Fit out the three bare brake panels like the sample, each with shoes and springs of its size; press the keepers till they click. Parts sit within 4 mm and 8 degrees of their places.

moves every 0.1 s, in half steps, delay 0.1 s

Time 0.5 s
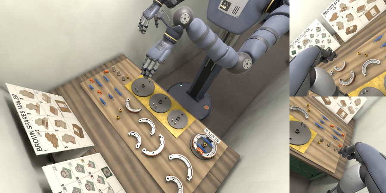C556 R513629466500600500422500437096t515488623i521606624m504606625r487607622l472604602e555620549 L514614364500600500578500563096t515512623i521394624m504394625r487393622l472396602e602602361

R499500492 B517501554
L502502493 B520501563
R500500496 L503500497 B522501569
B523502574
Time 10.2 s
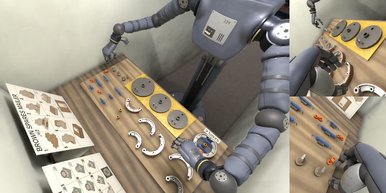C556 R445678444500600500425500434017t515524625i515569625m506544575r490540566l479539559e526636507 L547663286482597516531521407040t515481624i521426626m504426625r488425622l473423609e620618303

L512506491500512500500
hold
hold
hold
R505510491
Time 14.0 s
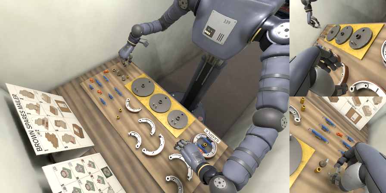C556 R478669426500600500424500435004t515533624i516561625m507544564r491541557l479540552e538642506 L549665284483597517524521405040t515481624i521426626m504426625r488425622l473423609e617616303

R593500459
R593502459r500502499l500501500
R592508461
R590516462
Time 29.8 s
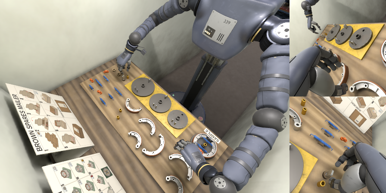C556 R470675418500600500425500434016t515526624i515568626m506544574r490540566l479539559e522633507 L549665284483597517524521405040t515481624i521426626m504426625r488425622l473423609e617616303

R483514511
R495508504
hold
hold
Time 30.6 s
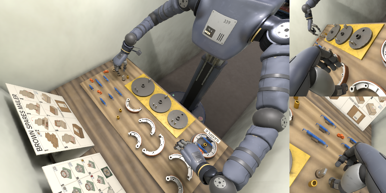C556 R466679419500600500425500434016t515526624i515568626m506544574r490540566l479539559e521634507 L549665284483597517524521405040t515481624i521426626m504426625r488425622l473423609e617616303

R507524491
R504524494
R501522497
R501516497
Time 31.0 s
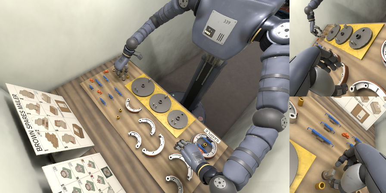C556 R467685417500600500425500434016t515526624i515568626m506544574r490540566l479539559e523637504 L549665284483597517524521405040t515481624i521426626m504426625r488425622l473423609e617616303

R500508500502502499500
hold
R500500500500500500500
hold
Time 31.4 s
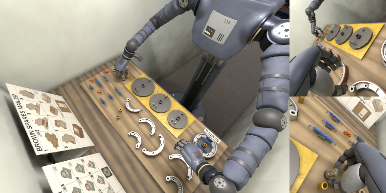C556 R467687417500600500424500435016t515526624i515568626m506544574r490540566l479539559e524638503 L549665284483597517524521405040t515481624i521426626m504426625r488425622l473423609e617616303

hold
Rt500504500i500495500
Ri500494500
Rt500504500i500494500
Rt500504500i501494500
Rt500504500i501494500
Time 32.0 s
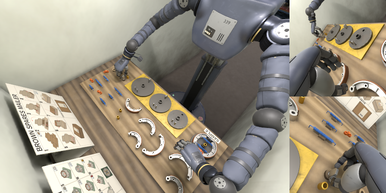C556 R467687417500600500424500435010t515529624i515563626m506544574r490540566l479539559e524638503 L549665284483597517524521405040t515481624i521426626m504426625r488425622l473423609e617616303

Rt500504500i501494500
Rt500502499i500496498
Rt501507498i501492497m500499498r500500498l500500499
Rt501512496i501489495m500500497r500500497l500500497
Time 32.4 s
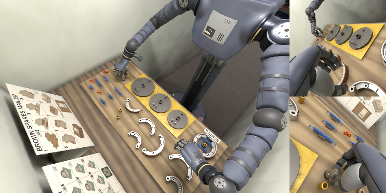C556 R467687417500600500424500435007t515530625i516560626m506544574r490540566l479539559e524638503 L549665284483597517524521405040t515481624i521426626m504426625r488425622l473423609e617616303

Rl501500497
R500496500t501512497i502489497m500500497r500500497
R500478500i502489497m500500497r500500497l501501497
R500456496m500500497
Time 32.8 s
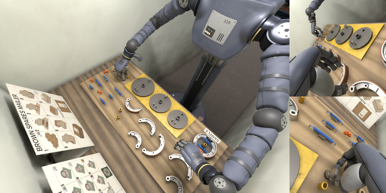C556 R467687417500600500424500435006t515531624i516559625m506544571r490540563l479539557e524638503 L549665284483597517524521405040t515481624i521426626m504426625r488425622l473423609e617616303

R500436478m500500497r500500497
R499428455m500500497r500500497l500500498
R503438426
R507458405m500500497r499501498l500500498
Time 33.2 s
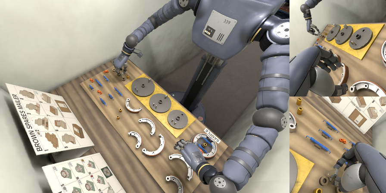C556 R467675412500600500424500435006t515531624i516559626m507544567r491540560l479540554e519637500 L549665284483597517524521405040t515481624i521426625m504426625r488425622l473423609e617616303

R513474396
R519486396
R528492397m500501498r500501499l500501499
R538496399
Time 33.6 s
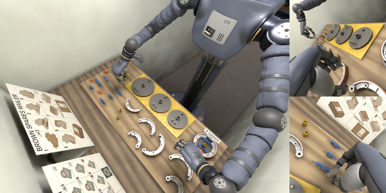C556 R469669391500600501424501435006t515531624i516559626m507544564r490541558l479540552e513643480 L549665284483597517524521405040t515481624i521426625m504426625r488425622l473423609e617616303

R547498402
R556500407r500501499l500501499
R566500416
R576500425
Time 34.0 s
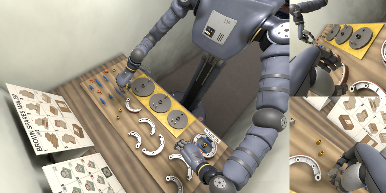C556 R479668369500600501424501435006t515531624i516559626m507545563r490542557l478541551e514647459 L549665284483597517524521405040t515481624i521426626m504426625r488425622l473423609e617616303

R586500434
R591498442
R598498453e522504457
R600500460e512500465
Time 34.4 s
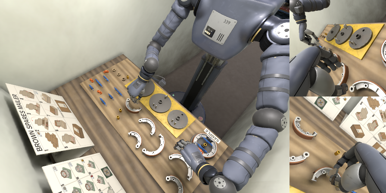C556 R496668354500600501424501435006t515531624i516559626m507545563r490542556l478542551e521650445 L549665284483597517524521405040t515481624i521426625m504426625r488425622l473423609e617616303

R602500470e525504466
R604500476e542512466
R609500483e548514470
R610502489500498500500
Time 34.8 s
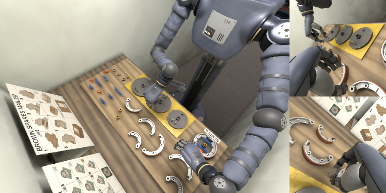C556 R518668347500600500424500435006t515531624i516559626m507545563r490542556l478542551e527650437 L549665284483597517524521405040t515481624i521426626m504426625r488425622l473423609e617616303

R610504495
R607510499e551512482
R606516501e527502481
R603524505t502512497r500501499e503492475
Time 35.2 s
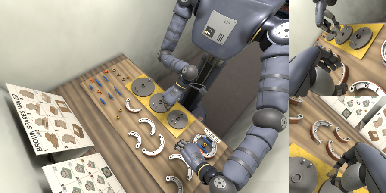C556 R542669345500600500425500434006t515531624i516559626m507545563r490542556l478542551e538653432 L549665284483597517524521405040t515481624i521426626m504426625r488425622l473423609e617616303

R588534506e493488477
R571540506e493490481
R541542505e487490488
R516538502e483492494
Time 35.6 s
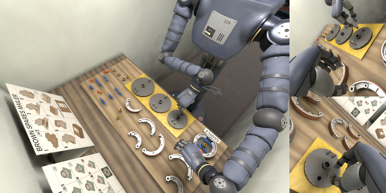C556 R561676345499600500425499434006t516531624i516559626m507545563r490543556l478542550e538651427 L549665284483597517524521405040t515481624i521426626m504426625r488425622l473423609e617616303

R503524501e487494499
Re494498500
hold
hold
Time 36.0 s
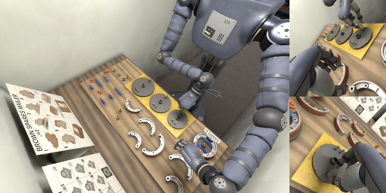C556 R563682346500600500425500434006t516531624i516559626m507545563r490543556l478542550e535650426 L549665284483597517524521405040t515481624i521426626m504426625r488425622l473423609e617616303

hold
hold
R497498499
R496498495500502500500e493492492
R496498495e487488488
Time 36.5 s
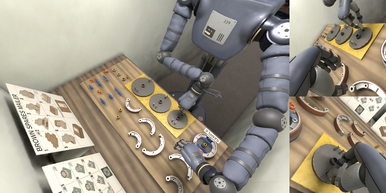C556 R563681345500600500425500434006t516531624i516559626m507545563r490543556l478542550e535650426 L549665284483597517524521405040t515481624i521426626m504426625r488425622l473423609e617616303

R499500498e487490488
R498506501e491494493
R498508501
R500508500
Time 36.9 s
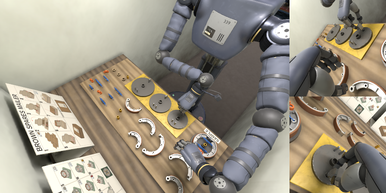C556 R562682345500600500424500435006t516531624i516559626m507545563r490543556l478542550e532648424 L549665284483597517524521405040t515481624i521426626m504426625r488425622l473423609e617616303

R501510502
R501510502
R500510500
R500508500
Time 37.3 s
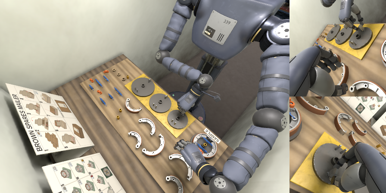C556 R563684345500600500424500435006t516531624i516559626m507545563r490543556l478542550e533649425 L549665284483597517524521405040t515481624i521426626m504426625r488425622l473423609e617616303

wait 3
R500500500t501506498i501494498
Rt500501500i500499500
Rt500498500i500502500
Rt500497500i500503500
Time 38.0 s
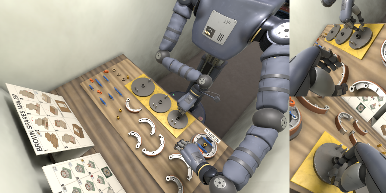C556 R563685345500600500424500435007t516531624i516560626m507545563r490543556l478542550e533649425 L549665284483597517524521405040t515481624i521426626m504426625r488425622l473423609e617616303

Rt500496500i499504500
Rt500494500i499508500m500500502r500499502l500499501
Rt500497500i499506500m500498506r500498506l500499503
Rm500499504r500499504l501498506
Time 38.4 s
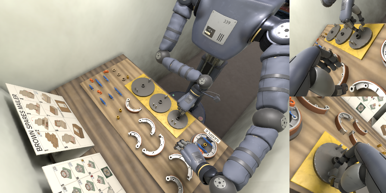C556 R563685345500600500424500435014t515526625i515565626m507545563r490543556l478542551e533649425 L549665284483597517524521405040t515481624i521426626m504426625r488425622l473423609e617616303

Rm500499507r500497504l501499504
Rr500499505
Rm500500505l500500502
hold
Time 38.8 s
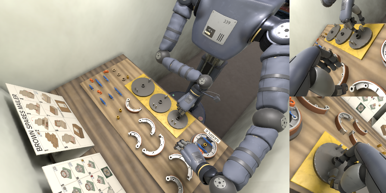C556 R563685345500600500424500435016t515525624i515569626m507544571r490540562l479540556e533649425 L549665284483597517524521405040t515481624i521426626m504426625r488425622l473423609e617616303

R500488500m499500502r500500502
R500468500l500500502e490490487
R488452503e470476478
R470448505m500500501e456472485
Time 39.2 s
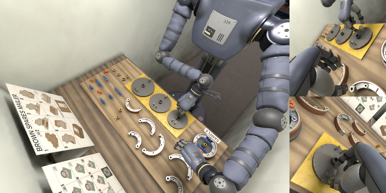C556 R563682345500600500424500435016t515525624i515569626m506543573r490540565l478540558e532648424 L549665284483597517524521405040t515481624i521426626m504426625r488425622l473423609e617616303

R456458509l500500501e460478501
R454474509
R466488507
hold
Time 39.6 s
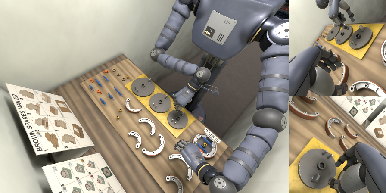C556 R555673346500600500424500435016t515525624i515569626m506543574r490540566l478540559e523643424 L549665284483597517524521405040t515481624i521426625m504426625r488425622l473423609e617616303

hold
hold
R500500500
hold
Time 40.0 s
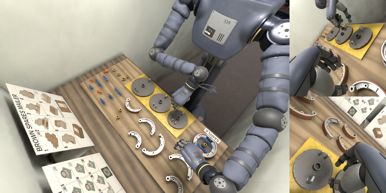C556 R553673347500600500424500435016t515525624i515569626m506543574r490540566l478540559e522643425 L549665284483597517524521405040t515481624i521426626m504426625r488425622l473423609e617616303

Rt499496501i500505501m500500504
Rt499485502i500517502m499505523
Rt499472501i503527501m498528544
Rt500468498i507527498m498552545
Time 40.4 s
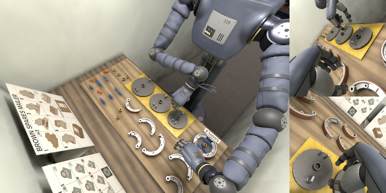C556 R553673347500600500424500435024t515520626i515575627m506543581r490540566l478540559e522643425 L549665284483597517524521405040t515481624i521426626m504426625r488425622l473423609e617616303

Rt501477496i506521496m499553527
Rt501488497i506511497m502539508
Rm502519500
Rm502508500
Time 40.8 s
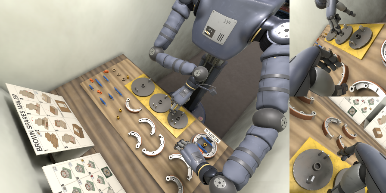C556 R553673347500600500424500435096t515489623i522604625m504598626r490540566l478540559e522643425 L549665284483597517524521405040t515481624i521426626m504426625r488425622l473423609e617616303

hold
R496500501501502502500t500504501i500493501m500496500
R482502503501504502500t500512501i500485501m500488500
R462502507500506500500t500513501i500486501
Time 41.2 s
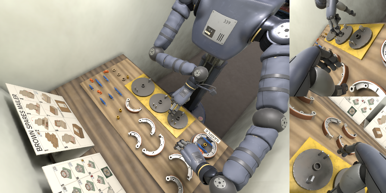C556 R553673347499600501424500435096t515488623i524604625m506606625r490540566l478540559e522643425 L549665284483597517524521405040t515481624i521426625m504426625r488425622l473423609e617616303

R438502512497508499500t499513500i500488500m500488500
R420502514498512501500t499512500i500489500m500488500
R408502517500514500500t500513500i500489500m500488500e456488537
R403502517500514500500t500514500i500489500m500488500e455484539
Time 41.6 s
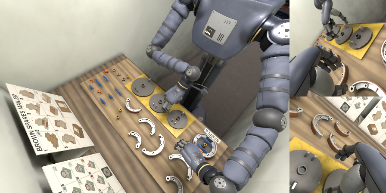C556 R540674349499600500420499440069t515505624i524586626m506590625r490540566l478540559e517643430 L549665284483597517524521405040t515481624i521426626m504426625r488425622l473423609e617616303

R402502517500516500500t500512500i500490500m500488500e460484540
R402504517500516500500t500508500i500495500m500490500e466484539
R402504519500516500500t500502500i500496500m500495500e468484538
R404502519500514500500t500502500m500497500
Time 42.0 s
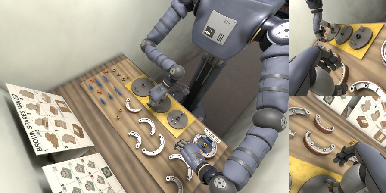C556 R519674353500600500414500450040t515519624i524574626m506575626r490540566l478540559e508639439 L549665284483597517524521405040t515481624i521426626m504426625r488425622l473423609e617616303

R403502517498514501500t500502499i500496499m500498499
R401502516498516501500t500502500i500499500m500499500
R403502517500516500500
R406504518501514502500
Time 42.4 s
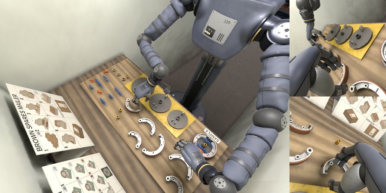C556 R498675357500600499408500460035t515522624i524571625m506572625r490540566l478540559e503636446 L549665284483597517524521405040t515481624i521426626m504426625r488425622l473423609e617616303

R416512516501512502500i500501500e481484518
R430520513500512500500e485488512
R456528509500508500500
R482530503498504501500
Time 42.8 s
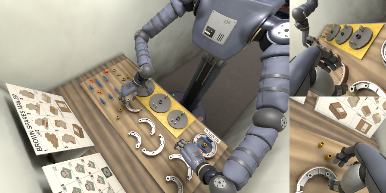C556 R480677361500600500405500469036t515522624i524572625m506573625r490540566l478540559e499633450 L549665284483597517524521405040t515481624i521426626m504426625r488425622l473423609e617616303

R496520501
R500508500
hold
hold
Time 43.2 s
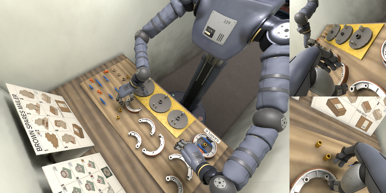C556 R477682361500600499404499471036t515522624i524572625m506573625r490540566l478540559e500634451 L549665284483597517524521405040t515481624i521426626m504426625r488425622l473423609e617616303

R502514499
R503528501502500499500
R503534501
R500532500
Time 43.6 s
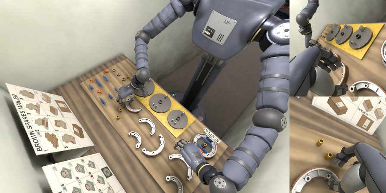C556 R478685361500600500404500471036t515522624i524572625m506573625r490540566l478540559e501635450 L549665284483597517524521405040t515481624i521426625m504426625r488425622l473423609e617616303

R500528500
R500526500
R501522502
R501516502
